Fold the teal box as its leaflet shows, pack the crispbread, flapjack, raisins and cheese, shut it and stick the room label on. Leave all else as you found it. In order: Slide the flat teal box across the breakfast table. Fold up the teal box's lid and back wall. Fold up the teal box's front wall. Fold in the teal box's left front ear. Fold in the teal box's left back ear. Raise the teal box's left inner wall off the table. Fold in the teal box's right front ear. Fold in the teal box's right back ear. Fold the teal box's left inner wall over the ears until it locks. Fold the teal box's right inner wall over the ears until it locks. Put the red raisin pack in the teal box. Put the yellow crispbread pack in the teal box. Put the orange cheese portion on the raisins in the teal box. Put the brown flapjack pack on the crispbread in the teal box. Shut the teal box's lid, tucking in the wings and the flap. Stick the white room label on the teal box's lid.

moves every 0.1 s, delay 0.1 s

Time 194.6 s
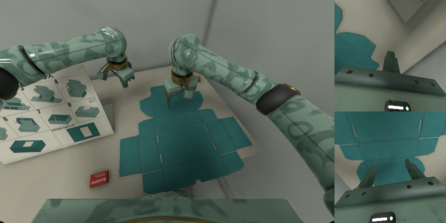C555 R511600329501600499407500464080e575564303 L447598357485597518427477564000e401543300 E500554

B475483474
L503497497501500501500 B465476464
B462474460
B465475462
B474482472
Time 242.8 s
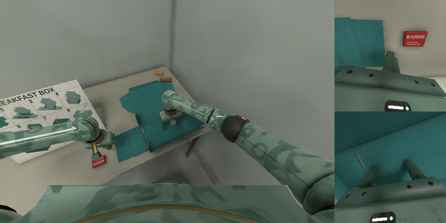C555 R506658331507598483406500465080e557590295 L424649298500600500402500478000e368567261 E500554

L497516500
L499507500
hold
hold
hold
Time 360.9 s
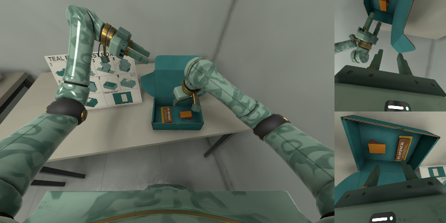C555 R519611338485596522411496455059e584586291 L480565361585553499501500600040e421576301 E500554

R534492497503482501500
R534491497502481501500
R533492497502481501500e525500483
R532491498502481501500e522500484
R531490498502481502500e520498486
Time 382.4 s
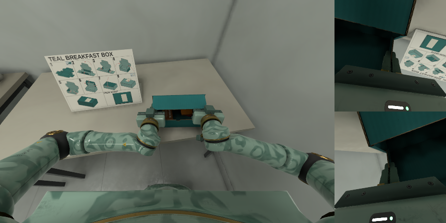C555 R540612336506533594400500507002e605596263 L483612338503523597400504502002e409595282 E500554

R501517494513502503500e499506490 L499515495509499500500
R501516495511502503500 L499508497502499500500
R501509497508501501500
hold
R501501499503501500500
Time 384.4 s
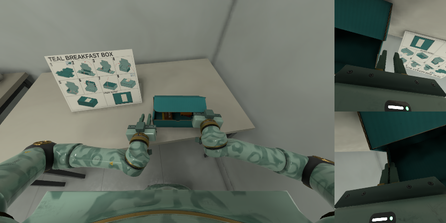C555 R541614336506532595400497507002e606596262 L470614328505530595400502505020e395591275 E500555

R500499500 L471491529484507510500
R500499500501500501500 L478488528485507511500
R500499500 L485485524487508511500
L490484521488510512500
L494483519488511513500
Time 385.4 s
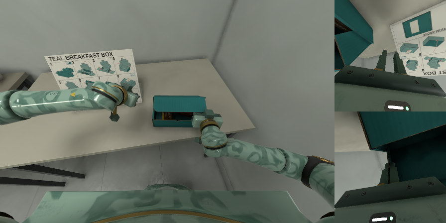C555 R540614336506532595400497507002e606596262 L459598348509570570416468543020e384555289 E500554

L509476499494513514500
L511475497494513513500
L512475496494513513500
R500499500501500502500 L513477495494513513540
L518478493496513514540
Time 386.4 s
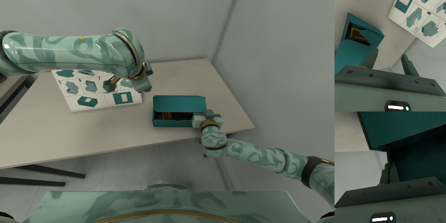C555 R540614336506531595400496507002e606596262 L481576340501579561469442576065e407531305 E500554

L539486485502513513500
L539490486500512511510
L537496489492509507500
L534501492485505503500
L533505494481503501500
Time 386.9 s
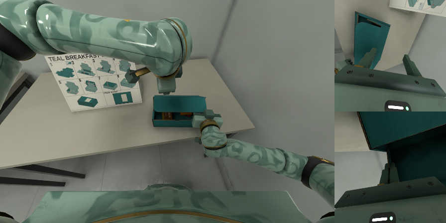C555 R540614336506531595400496507002e606596262 L498572335498582557492443582075e425524308 E500554

L534507494480503501500
L534507495480503501500
L534507495480503501500
L532508496481503501500
L531510497482503501500
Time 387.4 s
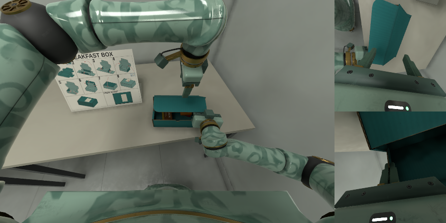C555 R540614336506531595400496507002e606596262 L517577332497598520499480598075e447527309 E500554

L530517501485503500500
L527526506490502500488
L519532506495501500500
R500500500500500500518 L511533504
L504521501
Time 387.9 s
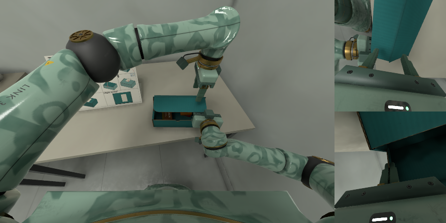C555 R540614336506531595400496507002e606596262 L529588333496600503502497600063e462535307 E500554

hold
L499500500
hold
hold
hold
R500501492503500500500
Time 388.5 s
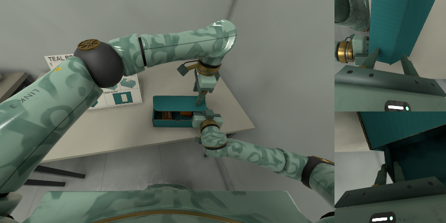C555 R540614336506531595400496507020e606596262 L529592333497600504502496600063e463539307 E500554

R499502485506500500500
R499503480508500500500
R499504479508500500500e502503488
R500505477509500500500e501504487
R503505476508500500500e505502486 L500500500
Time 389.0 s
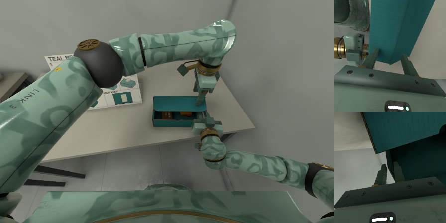C555 R540615329505522597400496506020e607598257 L529592333497600504502496600063e463539307 E500555

R522503485501497499500e524482488
R541501499493494499480e544456492
R545499513486493501500e546444498
R536499522482494504500
R528498528481494505500
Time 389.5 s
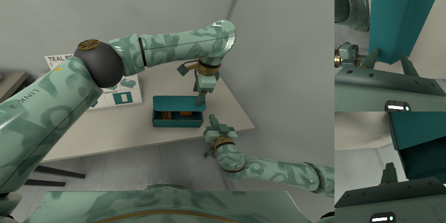C555 R555616326498529596400495499000e624579252 L529592333497600504502496600063e462539307 E500554

R522498529482493505500
R516498529482490504500
R510498529483488503500
R506498530484487503500
R503499530484487503500
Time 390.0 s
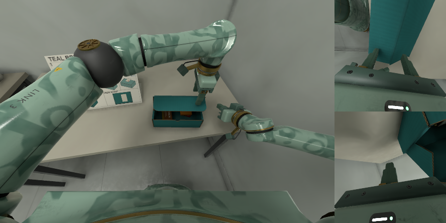C555 R565616342481557580402484488000e630562256 L529592333497600504502496600063e463539307 E500554

R500500529485487504500
R496501528485487505500
R492502525486487507500
R489502524486488508500
R487503523486488509500
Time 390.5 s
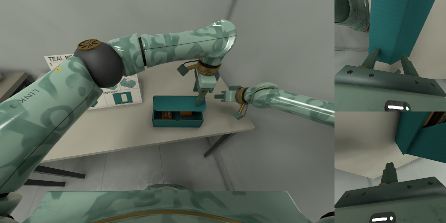C555 R563617356458571556409469472000e625556270 L529592333497600504502496600063e463539307 E500554

R485503522487487509500
R484503521487487510500
R483504520487488510500
R479507518488489509500
R474510515490491508500
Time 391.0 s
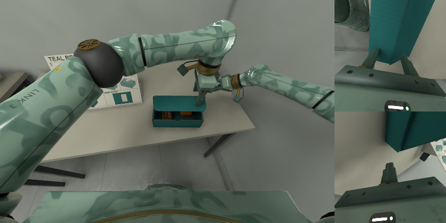C555 R555619368436572527424446464000e609562288 L529592333497600504502496600063e463539307 E500554

R463517508494495505500
R457522502
R470516498 L500499499
hold
R500500499
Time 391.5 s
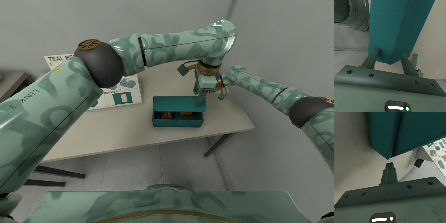C555 R539627371430569518430439463000e598568294 L529592333497600504502496600063e463539307 E500554

R501500500500500500500
R500500500
hold
R499501499 L500501499500500500494
R494508496 L501510498500500498500
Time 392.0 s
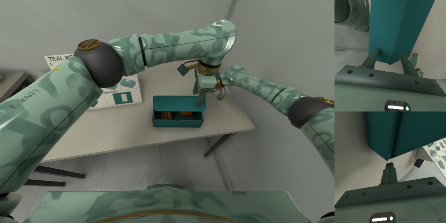C555 R539627371430569518430439463000e597568295 L529592333497600504502496600061e463539307 E500554

R489515493e497505500 L501518498501500497493
R490513491 L501519499505501497500
R495505491 L501513500510501498500
L501508500515500499500
L500506501518500500497e492504502
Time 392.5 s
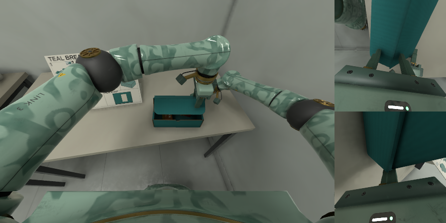C555 R536631368430569518430439463000e598569294 L530599333501599511502489599050e460544308 E500554

L500506501518500500500e494503501
R499502498 L499508501518500500500
L499509499518500500500
L499511498519500500496
L499511498519500500500
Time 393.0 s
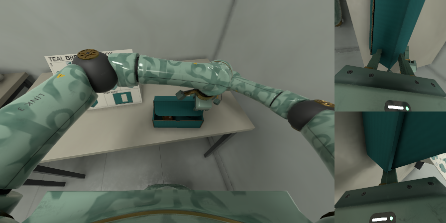C555 R536632368430569518430439463000e598570294 L530602333501591541502459591048e457545309 E500554

L499512498518500500500
L499515498518499500500
L499519498517499500500
L499520497512500500500
L499518496505500500503
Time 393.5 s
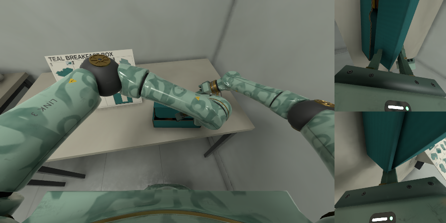C555 R536632368430569518430439463000e598570294 L530610331502573569501431573044e462549307 E500554

L499513496497500500500
L500509496492500501497
L500506496490500501500
L500506496489500500505
L500507496488500500500
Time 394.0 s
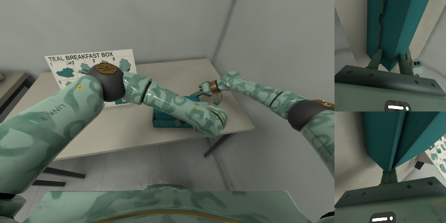C555 R536632367430569518430439463000e598570294 L530616328502578562502438578045e461551307 E500554

L499507496488500500500
L499506496488500500500
L499506495487500500500
L500506496487500500500
L500506497487500500500
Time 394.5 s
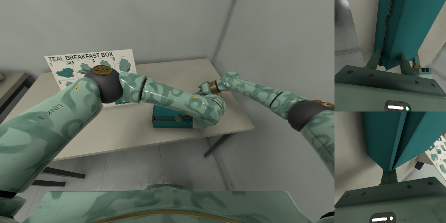C555 R536632367430569518430439463000e598570293 L530619326502590544502456590050e458554307 E500554

L500506497487500500500
L500506498486500501500
L500507498485500500500
L500508498485500500500
L500506499490500500500
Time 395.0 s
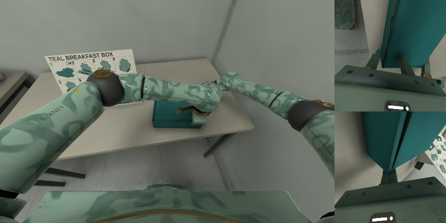C555 R536632367430569518430439463000e598570293 L530623325501598520502480598050e458557307 E500554

hold
hold
hold
L500501499
L500502499
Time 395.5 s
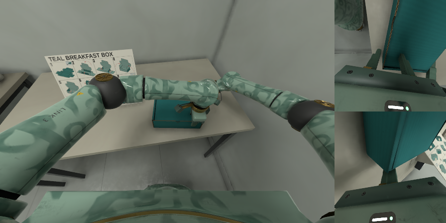C555 R536632367430569518430439463000e598570293 L530624325501599514502486599050e459558306 E500554

L500503499
hold
hold
R506492502498503493500 L494481500504502496500
R511485504496506487500 L486462501508504493500
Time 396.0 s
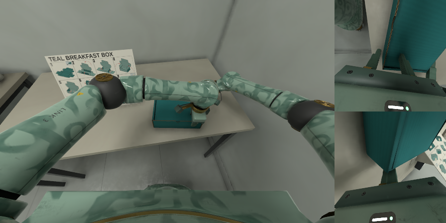C555 R536632367433572518427441465000e598568294 L529622325502599516503484599050e456557307 E500555

R515480502495508483500 L469462503511505491500
R517483498494509483500 L455477504511505491500
R519484498494509483500 L447491505511505491500
R520485497494508483500 L445497506511505491500
R520485497494507483500 L445499505511505492500
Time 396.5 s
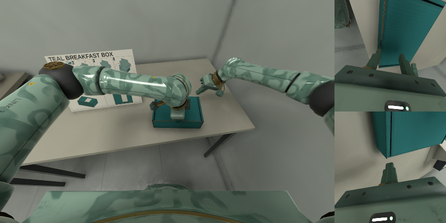C555 R546623368460590518409463482000e601552297 L507611327521592534507463593050e424554309 E500554

R520485497494508483500 L445499505510505492500
R519484497494508483500 L445499506510504492500
R519485497494508483500 L446499506510504492500
R520485497494508483500e487475508 L445499506511504492500
R519485497495507484500 L449499505510504493500
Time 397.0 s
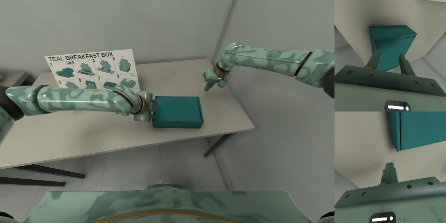C555 R555615367487598513401488497000e599542299 L482610330535581547508448585050e395558296 E500554

R512490498496505489500 L468499503507503495500
L488499501
hold
R500500500
L500500500
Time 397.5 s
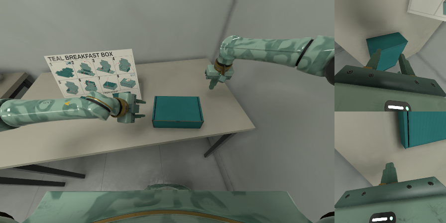C555 R559612366501600509400500503000e595536301 L471610331542575552507441580050e379559282 E500554

L499500500
hold
R499500499
hold
hold
hold
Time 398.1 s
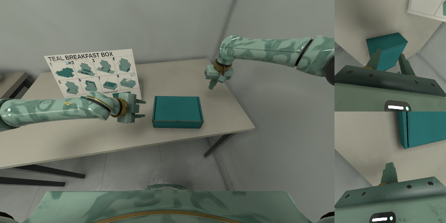C555 R559612366501600509400500503000e595536301 L471610332542575552507441580050e379559282 E500554

hold
Le501512495
Le501525490
Le503531487
Le504533486
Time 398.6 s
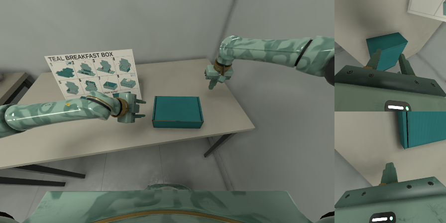C555 R559612366501600509400500503000e595536302 L471610332542575551507441580050e380567279 E500555

Le507533486
Le509534486
Le512535485
Le516536484
Le519537483
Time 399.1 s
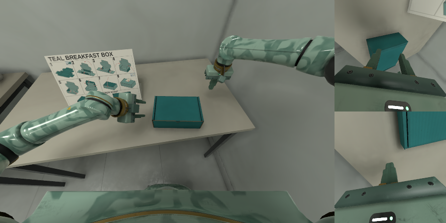C555 R559612366501600509400500503000e595536301 L471610332542575551507441580050e385584271 E500554

Le523537482
Le528538482
Le533537481
Le533532484
hold
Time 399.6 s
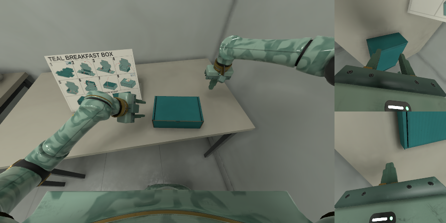C555 R559612366501600509400500503000e595536301 L471610332542575551507441581050e395599264 E500554

hold
R500499500
hold
hold
L487499502503501498500e490498487
L465499504507503495500e472493468
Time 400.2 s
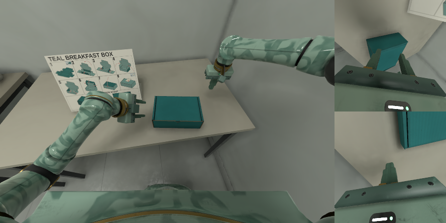C555 R559612366500600509400500503000e595536301 L471610332542575552507441580050e400604261 E500555

R500499499 L449498505510504493500
L445497505512505492483
L446496506512505492500e466478457
L445495506511504491500e472478461
L446493505511504491500e479480468
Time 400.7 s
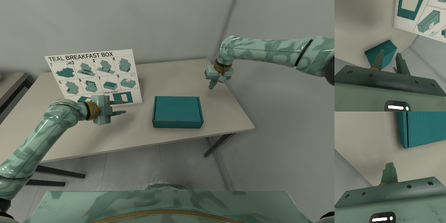C555 R559612366500600509400500503000e595536301 L442609335557556560503426567033e380594238 E500554

L445492505511504492500e486485474
L445490505511505492500e496495482
L445490505511505492500
L445489505512505491500
L446490504511505491500
